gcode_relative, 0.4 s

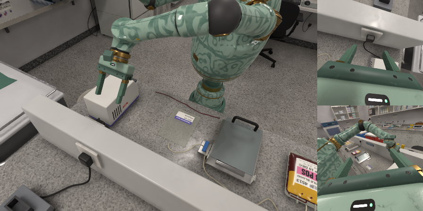R 424 -78 456, -11 99 -11, 99 12 9, 110. L 615 304 223, 42 41 -81, 71 -71 1, 75. Camera 592 809 685, -20 -66 -73, -96 27 2

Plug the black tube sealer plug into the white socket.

T2 G91 G1 X-6.2 Y-5.8 Z13.3
